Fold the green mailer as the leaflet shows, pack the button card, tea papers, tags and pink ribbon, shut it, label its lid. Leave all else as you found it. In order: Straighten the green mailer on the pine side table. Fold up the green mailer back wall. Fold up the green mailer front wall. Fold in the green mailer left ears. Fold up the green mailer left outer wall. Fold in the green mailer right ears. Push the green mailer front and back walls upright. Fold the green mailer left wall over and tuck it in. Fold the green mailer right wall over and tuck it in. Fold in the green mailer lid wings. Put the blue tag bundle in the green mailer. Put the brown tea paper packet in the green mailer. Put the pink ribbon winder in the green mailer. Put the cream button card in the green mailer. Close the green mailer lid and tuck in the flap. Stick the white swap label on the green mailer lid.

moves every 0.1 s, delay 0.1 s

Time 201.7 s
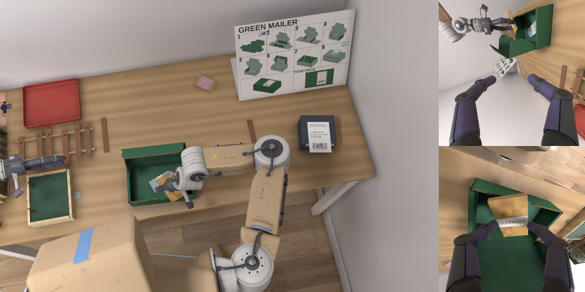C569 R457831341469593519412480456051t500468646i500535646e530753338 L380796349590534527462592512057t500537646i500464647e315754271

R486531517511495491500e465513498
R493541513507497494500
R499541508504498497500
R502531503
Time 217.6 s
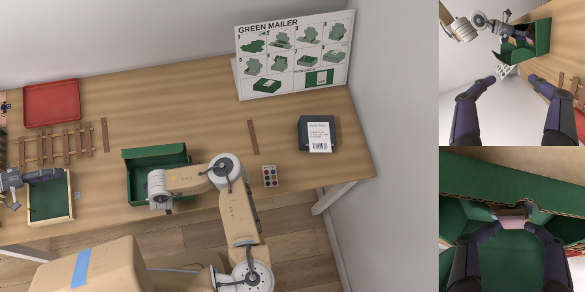C569 R449846349486586548404500471040t500473646i500530646e506760328 L380796340590534528462592512057t500537646i500464647e315754262

hold
hold
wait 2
R502499499
R503499499
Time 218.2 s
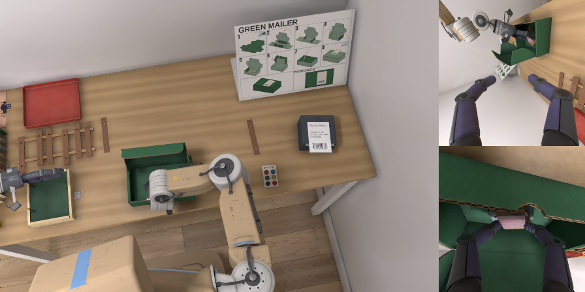C569 R449848349486586548404500471040t500473646i500530646e507761328 L380796340590533528462592512057t500537646i500464647e315754262

hold
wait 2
Rt500504499i500492498
Rt500501500i500499500
Rt500498500i500502500
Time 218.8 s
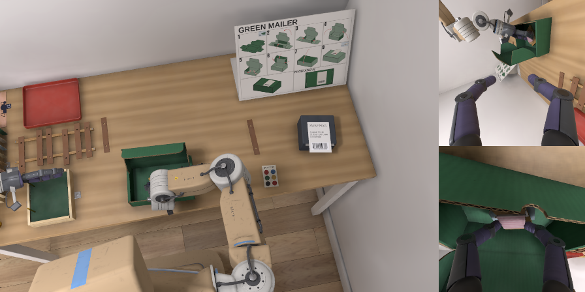C569 R450848349486586548404500471040t500473646i500530646e507762328 L380796340590533528462592512057t500537646i500464647e315754262

Rt500496500i500504500
Rt500490500i500509500
Rt500488500i500510500
Rt500492500i500506500
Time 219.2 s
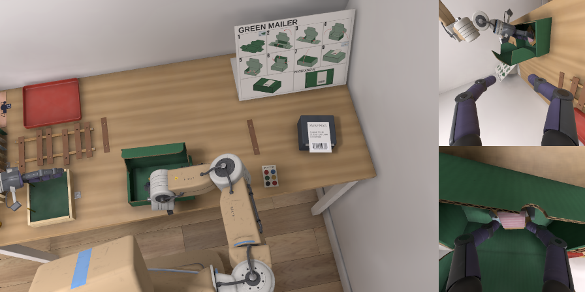C569 R450848349486586548404500471047t500469646i500533647e507762328 L380796340590533528462592512057t500537646i500464647e315754262

hold
hold
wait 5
R502489497499500501500
R503470494498500501500
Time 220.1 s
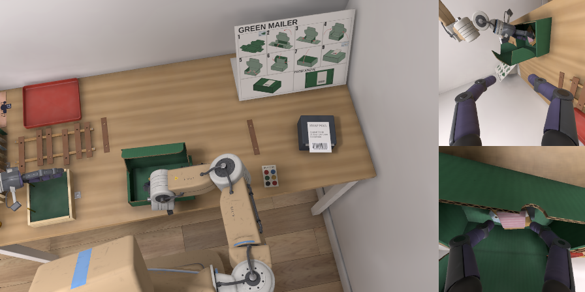C569 R450848349486586548404500471064t500460646i500540647e507762328 L380796340590533528462592512057t500537646i500464647e315754262

R507459490495499503500
R512461485490498506500
R519472482487497509500
R526481484485497510500
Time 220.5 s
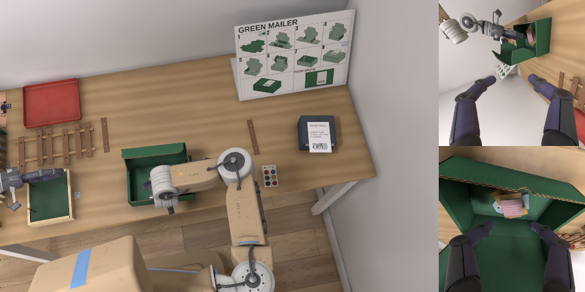C569 R452835345481589541405493470064t500460646i500540647e514754330 L380796340590533528462592512057t500537646i500464647e315754262

R535487489485496510500e568494493
R544491495485496510500
R551493499486497510500
R553496502488498508500
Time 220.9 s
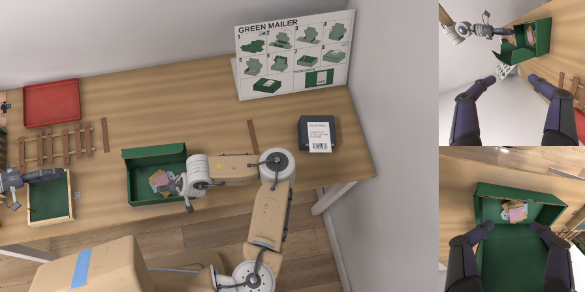C569 R465829340466592522409474469064t500460646i500540647e541752327 L380795340590533528462592512057t500537646i500464647e315754262

R553499504492499504500
R552501507497502500500
R550503508501504496500
R551505509504505493500
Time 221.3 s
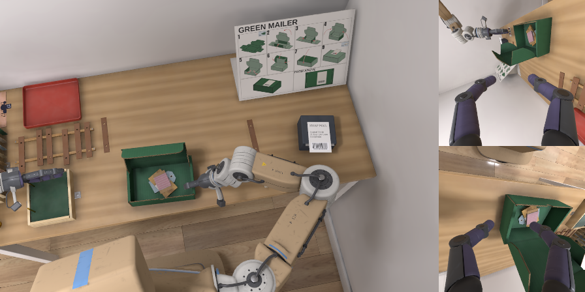C569 R486829341460591511411464472064t500460646i500540647e563751315 L380795340590534528462592512057t500537646i500464647e315754262

R549506510506506492500
R548505510506506492500e516495484
R548505510506506491500e515493485
R550505511506506491500
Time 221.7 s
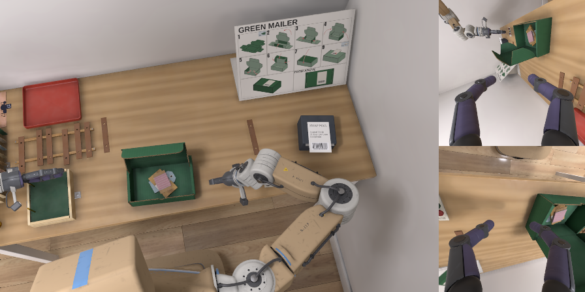C569 R507831345470593520406475477064t500460646i500540647e573749306 L380795340590534528462592512057t500537646i500464647e315754262

R550505511506506491500
R549506510506506492500
R548508510506506492500
R546512509506506492500
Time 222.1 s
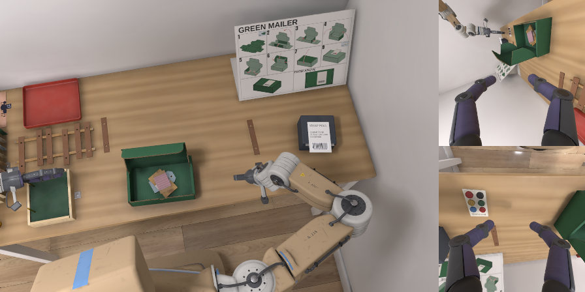C569 R525834350482594528402487482064t500460646i500540647e579748298 L380795340590534528462592512057t500537646i500464647e315754262

R540520509506505492500
R527532505504503495500
R516534502502502497500
R506520500
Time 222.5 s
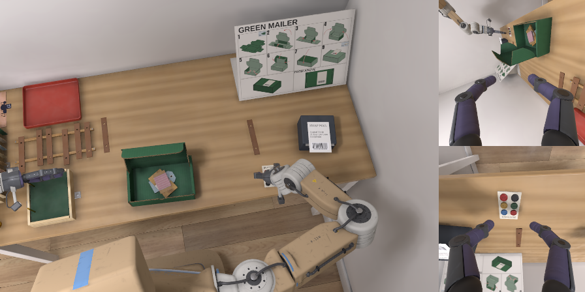C569 R543841354494593536401498489064t500460646i500540647e581750294 L380795340590534528462592512057t500537646i500464647e315754262

hold
hold
hold
hold
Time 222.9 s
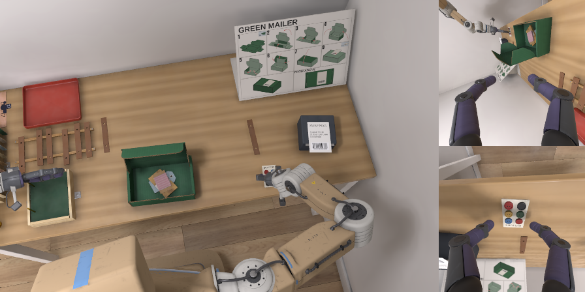C569 R546848354496593537400500490064t500460646i500540647e581752295 L380795340590534528462592512057t500537646i500464647e315754262

hold
R498498500
hold
hold
hold
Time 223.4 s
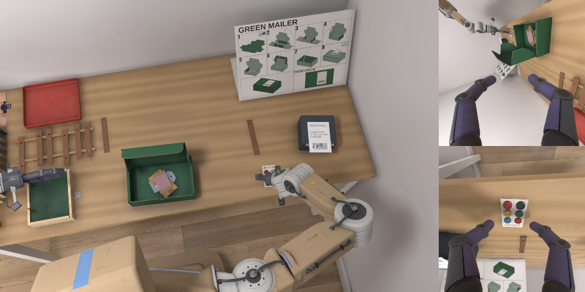C569 R545848354496593537400500490064t500460646i500540647e581752295 L380795340590534528462592512057t500537646i500464647e315754262

R499504500t500505500i500495500
R498510500
R497513500t500505500i500495500
R498512501t500505500i500495500
R498507500t500505500i500495500
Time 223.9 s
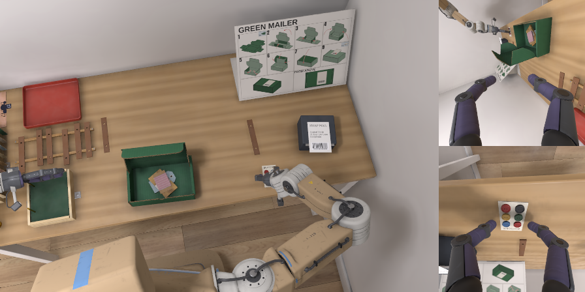C569 R545851355496593537400500490056t500464646i500537647e579754296 L380795340590534528462592512057t500537646i500464647e315754262

R499502499t500505500i500495500
Rt500505500i500495500
Rt500505500i500495500
Rt500505500i500495500
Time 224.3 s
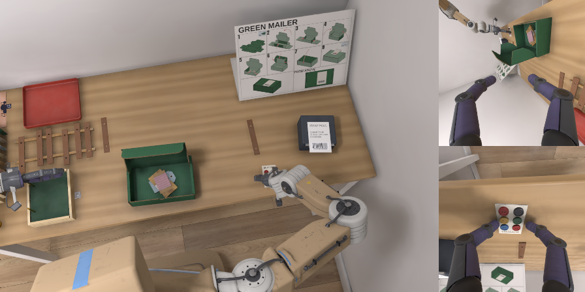C569 R544854355496593537400500490046t500470646i500532647e579755297 L380795340590534528462592512057t500537646i500464647e315754262

Rt500505500i500495500
Rt500505500i500495500
Rt500506500i500495500
Rt500506500i500495500
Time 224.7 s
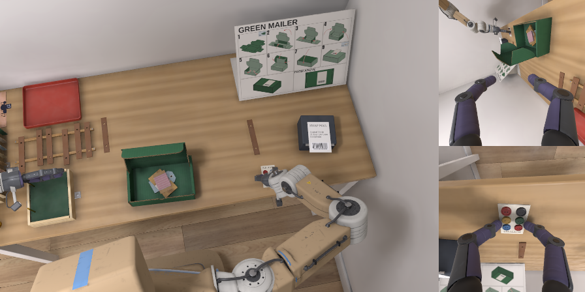C569 R544854355496593537400500490039t500474646i500529647e579755297 L380795340590534528462592512057t500537646i500464647e315754262

Rt500506500i500495500
Rt500502499i500497499
Rt500505498i500492498
Rt500508497i500487496
Rt500510497i500485496
Rt500509497
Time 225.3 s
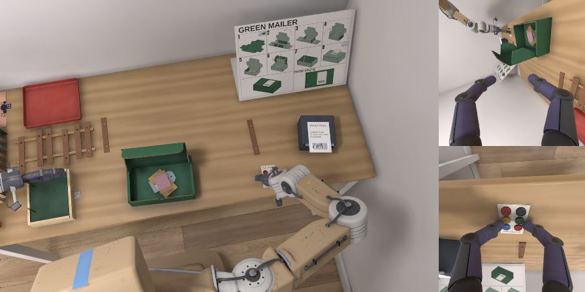C569 R544854355496593537400500490032t500478646i500527647e579755297 L380795340590534528462592512057t500537646i500464647e315754262

Ri500486496
R501498499
R501489499
R499477499t500508498i500488497
R492472497499499501500t500505498i500492498
R483473495498498503500t500504499e500489503
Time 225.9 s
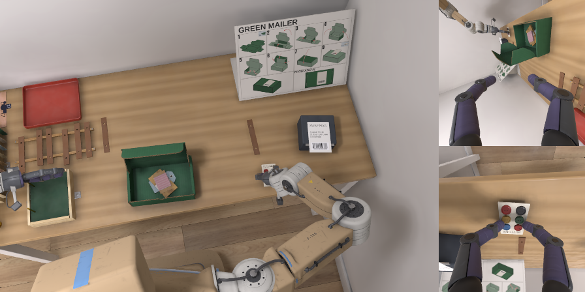C569 R544850355496593537400500490032t500479646i500527647e580753296 L380795340590534528462592512057t500537646i500464647e315754262

R470479492496496505500t500505498i500491498e495491510
R459483489495495507500i500493499
R454486487494494508500t500504499
R451486487494494508500
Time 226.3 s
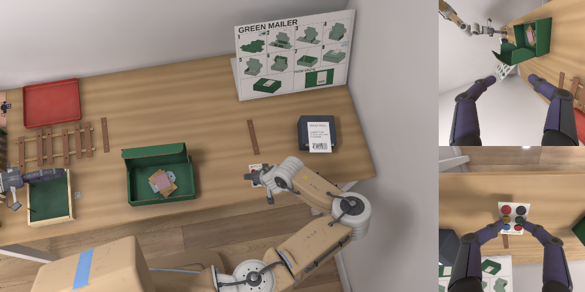C569 R533841352488594533401493486032t500479646i500527647e579750298 L380795340590534528462592512057t500537646i500464647e315754262

R452486488494494508500
R453486487494494508500
R453487487494494508500i500494498
R453487487494494508500
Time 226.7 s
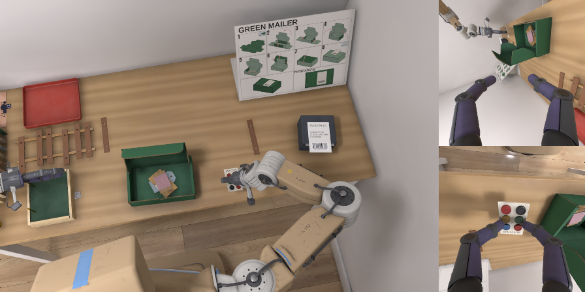C569 R510835347474594522405479478032t500478646i500526647e573750305 L380795340590534528462592512057t500537646i500464647e315754262

R452486488494494509500
R452487488494494509500e477499520
R451488488495495507500
R451490490498496503500
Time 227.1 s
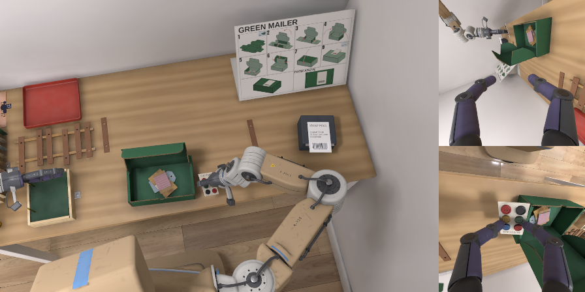C569 R489830342461592512410466472032t500478646i500527647e566750313 L380795340590534528462592512057t500537646i500464647e315754262

R450494492502498499500
R448498495505500495500
R448501497508501492500
R450503500510502489500
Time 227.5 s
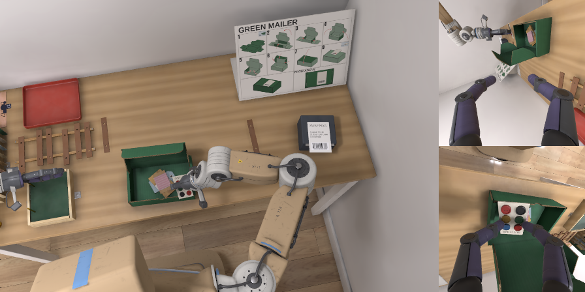C569 R468829340464592514410470469032t500478646i500527647e548751324 L380795340590534528462592512057t500537646i500464647e315754262

R458508507512503488500t500505498i500492498
R467513513513503487500t500506498i500491498
R479523517512502488500t500507498i500490497e440506497
R487532517510502490500t500508498i500488497
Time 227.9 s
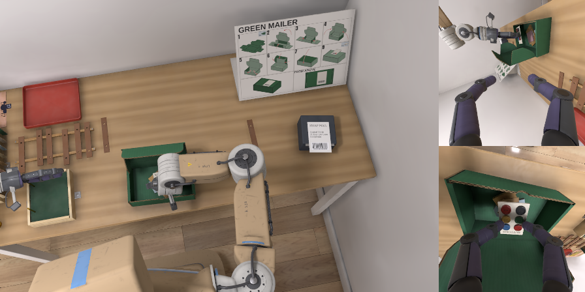C569 R452833345482594529405491470032t500478646i500527647e518751331 L380796340590534528462592512057t500537646i500464647e315754262

R495533512t500509497i500487496
R500526505i500486496
R503514501501500500500
R502505499t500508498i500488497
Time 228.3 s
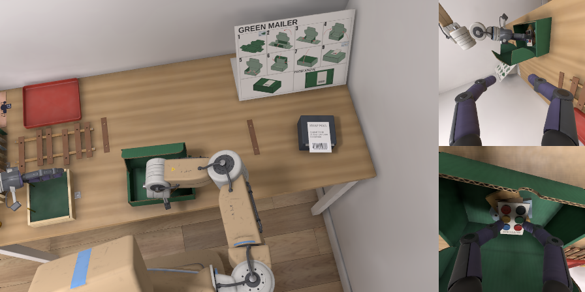C569 R449846349489593535404500471032t500478646i500527647e506757329 L380796340590534528462592512057t500537646i500464647e315754262

R501500499t500505498i500492498
Ri500493498
Ri500492498
Rt500504499i500494498
Rt500502500i500495499 L502496499495500497500
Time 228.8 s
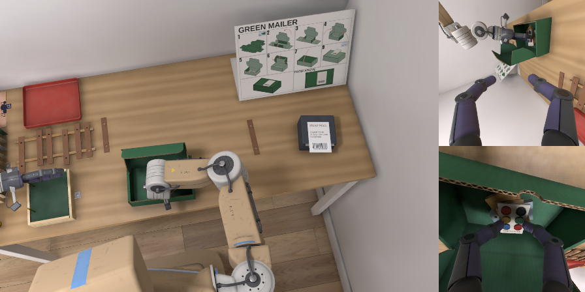C569 R449846349489593536404500471032t500478646i500527647e506758328 L380796340590533528462592512057t500537646i500464647e315754262

Rt500495500i500501499 L502492500486500491500
Rt500487500i500508500 L502490501480500487500
Rt500485500i500510500 L503489501477500486500
Rt500489500 L503490501477500486500
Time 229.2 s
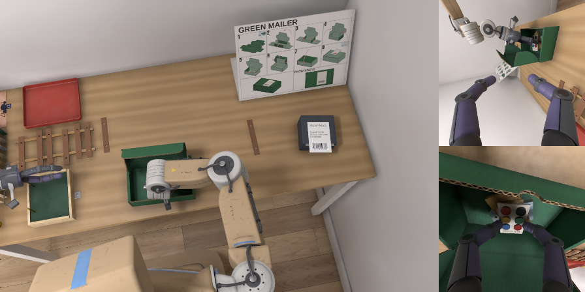C569 R449846349489593536404500471039t500473646i500528646e506758328 L380793340593528523472596497057t500537646i500463647e317755265

Ri500505500 L503491500477500485500
R503487496499500501500 L504493500477499485500
R505467492498500503500 L504494500477499486500
R510457486495499506500 L504494500477500486500
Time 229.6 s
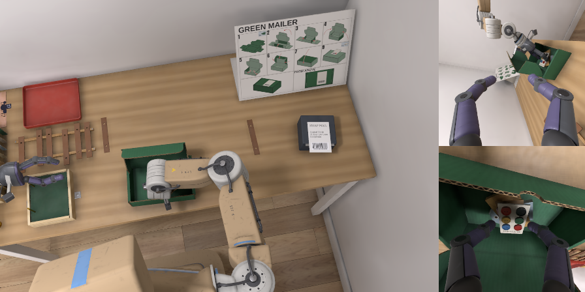C569 R449846349489593536404500471057t500463646i500536646e506758329 L381790341597517516489594468057t500537646i500463647e321758270

R517464481490498510500 L505495500478500486500
R529475481487497513500e562490501 L506496500477499486500
R542484486487497514500 L507497500477499486500
R549490492488498513500 L507498500477499486500
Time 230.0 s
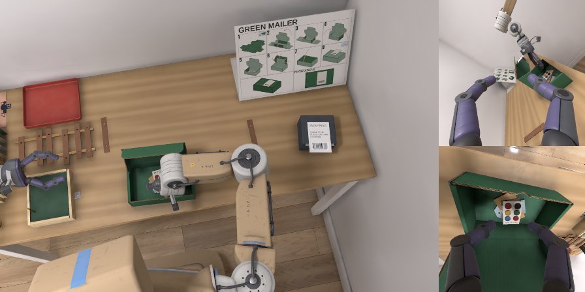C569 R456831342476594525406484469058t500462646i500537646e524751331 L382788341599501514509576435057t500537646i500463647e325762274

R552494497487500513500 L507499499477500486500
R546496499487504511500 L507499499476500487500
R535498500487509510500 L508500500476499487500
R525499500487513508500 L509501500476499488500
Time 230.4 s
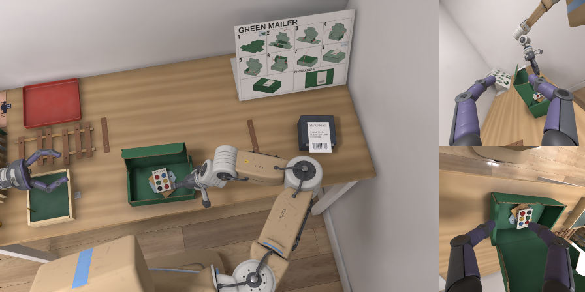C569 R475828340459591509411463475058t500462646i500537646e555752321 L384788342598487517521547414057t500537646i500463647e329768275

R521500501486517507500 L509502500475500488500
R519500502485520507500 L510501501475500488500
R517500502484521507500 L513502501476499489500e512525492
R516500503484521506500 L514503501476500490500e511526488
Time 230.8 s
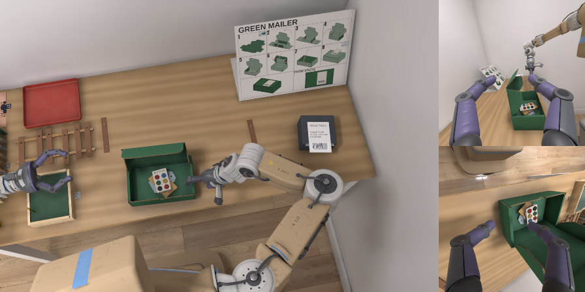C569 R484828340450587502413450504058t500462646i500537646e565753313 L388789343595478524526509404057t500537646i500463647e333777274

R514500505485522506500 L514503503475500491500e512524489
R514501506485522506500 L515504506474501491500
R515501507485522506500 L517505508474501493500
R516501507485522506500 L519507512474502495500e513508504
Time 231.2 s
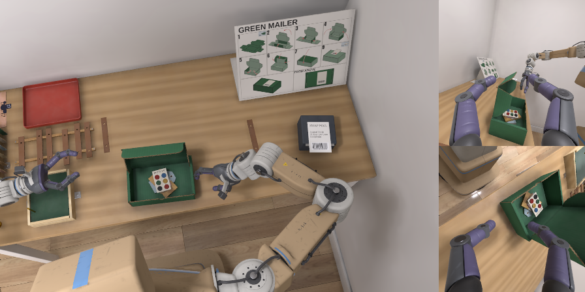C569 R490829342443582500425448541058t500462646i500537646e570754308 L394791345592476532525471407057t500537646i500463647e338787270

R517502508485522506500 L521508517473503498500e512499514
R518503509485522506500 L523510523473505500500e513487528
R520504509484522506500 L527512528473506501500e518473543
R516502507488517504500 L521509524480505502500e517470540
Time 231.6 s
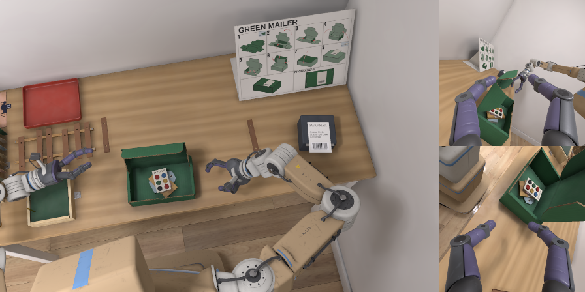C569 R496830345437577501444453569058t500462646i500537646e574755303 L401794351592484535520441421057t500537646i500463647e344787275

R509500503494509502500 L510503512490502502500e510480524
L501500501497500502500e502494507
L498498497e500498502
Le500498502
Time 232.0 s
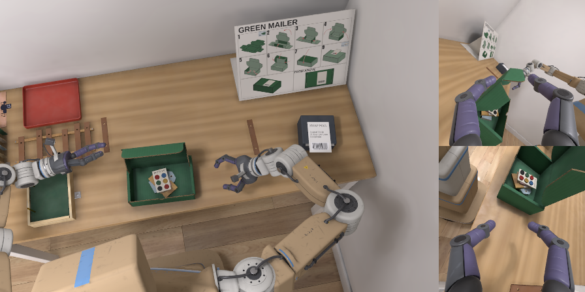C569 R502831348433574503462462584058t500462646i500537646e575755301 L409798359594494532517425436057t500537646i500463647e348780285

hold
R499500500499500501500t500494500i500506500 L503498499
R495505501494503503500t500482500i500518500 L516498501
R491509503489505505500t500471500i500529500 L531499502500501500500
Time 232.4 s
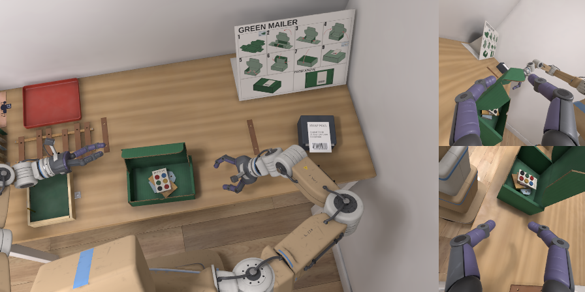C569 R501831348433574503462462584061t500461646i500538646e575756302 L409798359594495532517425436057t500537646i500463647e349780285

R490512505487507506500t500469499i500536497 L540499503
R490513505486507507500t500469492i500536490 L542500504
R487515504486507507500t500478491 L542500504
R484517504486507507500t500486493 L538500502
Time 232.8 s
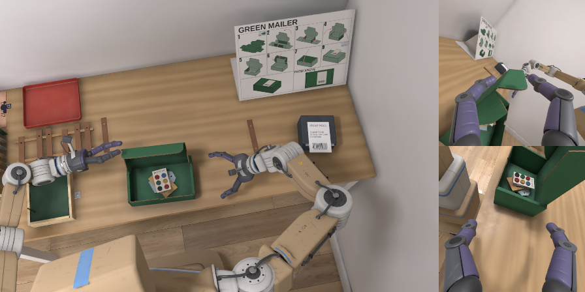C569 R498835350428569498471473592126t500429646i500571646e570761306 L421799361595495531517425436057t500537646i500463647e357783286

R482517504486508506500t500495497 L523499500
R481516503487507506500t500498498 L507498499
R475514501489506506500t500499498 L500498498
R467514498491505505500t500500499
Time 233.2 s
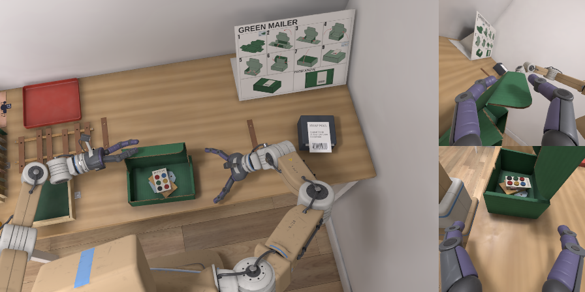C569 R492842352421560492483490598126t500411637i500588638e560768311 L434799362595495531517425436057t500537646i500463647e363785287

R460511496495503502500
R458508494
R472503495e488506504
R488500497e495501503
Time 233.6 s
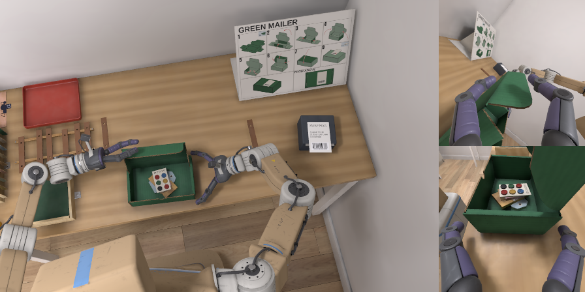C569 R476848352417554490488500599126t500411636i500589637e550776314 L434799362595495532517425436057t500537646i500463647e363786287

Re498499502
hold
hold
hold
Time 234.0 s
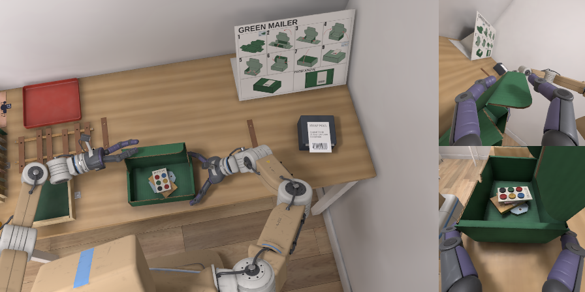C569 R473849352417555490488500599126t500411636i500589637e550776314 L434799362595495531517425436057t500537646i500463647e363786287

L499498497
hold
L499498497
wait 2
Rt500504504i500493505
Rt500510507i500487508
R500498499t500511507i500487508
Rt500502501i500498501
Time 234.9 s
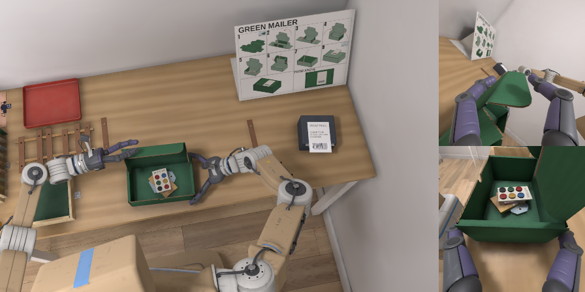C569 R473849352417555490488500599126t500413638i500586640e550776314 L434799362595495531517425436057t500537646i500463647e362786287

Rt500503501i500492503
hold
Rt500506503i500491504
R500498498
R501498498i500494503
